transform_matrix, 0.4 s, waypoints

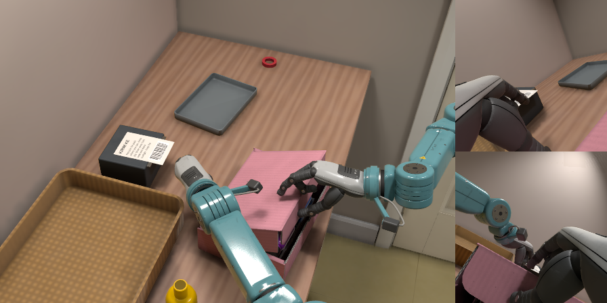R 628 34 133, 57 40 -72, 75 9 65, 27, tips 15 17 125, 15 74 126, 7 43 75. L 841 56 76, 25 -46 -85, -90 21 -38, 70, tips 15 11 122, 16 -104 124, 6 -44 74. Base. Camera 332 709 960, 40 -60 -69, -83 -56 1
right matrix: -0.329 0.755 0.567 0.628 0.910 0.093 0.404 0.034 0.252 0.649 -0.718 0.133; gripper: 0.027; thumb: 0.015 0.017 0.125; index: 0.015 0.074 0.126; middle: 0.007 0.043 0.075
left matrix: -0.356 -0.899 0.254 0.841 -0.863 0.212 -0.459 0.056 0.359 -0.383 -0.852 0.076; gripper: 0.070; thumb: 0.015 0.011 0.122; index: 0.016 -0.104 0.124; middle: 0.006 -0.044 0.074
base: 0.000 0.000 0.000

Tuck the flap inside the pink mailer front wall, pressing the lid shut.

right matrix: -0.303 0.804 0.512 0.628 0.915 0.096 0.392 0.034 0.266 0.587 -0.765 0.101; gripper: 0.022; thumb: 0.014 0.021 0.125
left matrix: -0.354 -0.901 0.250 0.840 -0.863 0.212 -0.459 0.056 0.361 -0.378 -0.852 0.076; gripper: 0.076; thumb: 0.018 0.017 0.120; index: 0.016 -0.106 0.124; middle: 0.005 -0.044 0.074
